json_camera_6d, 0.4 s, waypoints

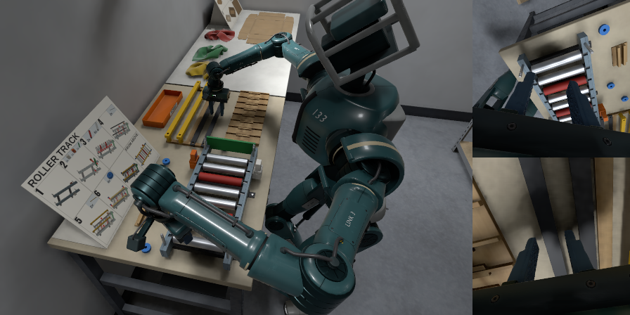R -88 -208 1374, 0 71 71, -98 -15 15, 37. L -128 166 677, 5 56 83, -71 -56 42, 45. Base. Camera 843, 0 -71 -70
{"right": {"position": [-0.088, -0.208, 1.374], "rotation": [-0.215, 0.692, -0.689, -0.977, -0.152, 0.152], "gripper": 0.037}, "left": {"position": [-0.128, 0.166, 0.677], "rotation": [-0.702, 0.608, -0.371, -0.711, -0.561, 0.425], "gripper": 0.045}, "base": [0.000, 0.000, 0.000]}

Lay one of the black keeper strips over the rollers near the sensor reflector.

{"right": {"position": [-0.088, -0.210, 1.372], "rotation": [-0.215, 0.691, -0.690, -0.977, -0.156, 0.148], "gripper": 0.009}, "left": {"position": [-0.138, 0.146, 0.683], "rotation": [-0.288, 0.860, -0.421, -0.955, -0.224, 0.194], "gripper": 0.045}, "base": [0.000, 0.000, 0.000]}
